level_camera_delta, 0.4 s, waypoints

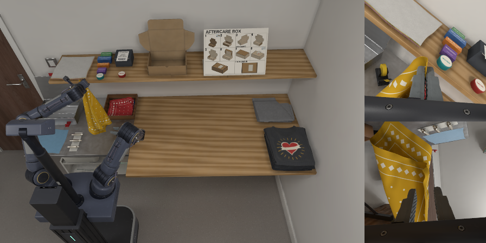R -519 1416 1171, -89 25 39, -40 0 -92, 26. L -661 1085 1285, -18 42 89, 83 -42 36, 2. Base. Camera 2449, -2 75 66, 100 3 0

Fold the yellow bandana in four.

R476507517501491502500 L500500500500500500498 B500500500
